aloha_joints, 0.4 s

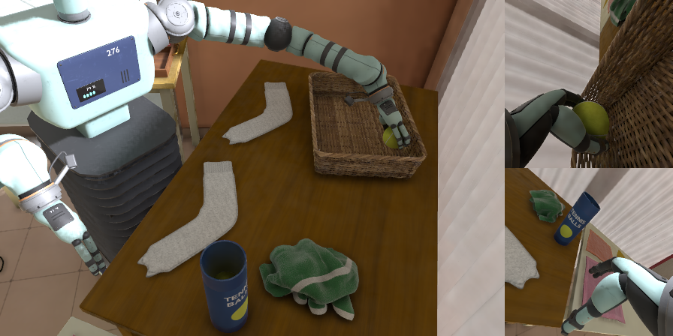R joints 37 78 -26 143 81 -100 99, 411 -252 936, 0 0 -100, 100 0 0, 81, tips 13 -10 103, 18 89 104, 3 90 105. L joints 48 69 -38 54 119 -40 -53, 641 539 865, 35 20 -91, -83 51 -21, 55, tips 13 -5 104, 18 -73 105, 3 -73 106. Torso joints 215. Base. Camera 889 -298 1514, -49 51 -70, 72 70 0
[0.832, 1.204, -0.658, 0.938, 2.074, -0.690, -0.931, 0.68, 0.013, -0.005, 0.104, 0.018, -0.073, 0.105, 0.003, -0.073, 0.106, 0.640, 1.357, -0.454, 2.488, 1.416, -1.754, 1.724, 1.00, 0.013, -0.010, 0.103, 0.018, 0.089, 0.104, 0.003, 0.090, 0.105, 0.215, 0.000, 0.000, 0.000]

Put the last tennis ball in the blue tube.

[0.947, 1.370, -0.809, 1.261, 1.887, -0.676, -0.478, 0.50, 0.013, -0.018, 0.105, 0.018, -0.064, 0.105, 0.003, -0.067, 0.105, 0.640, 1.356, -0.455, 2.486, 1.415, -1.753, 1.722, 1.00, 0.013, -0.010, 0.103, 0.018, 0.089, 0.104, 0.003, 0.090, 0.105, 0.215, 0.000, 0.000, 0.000]
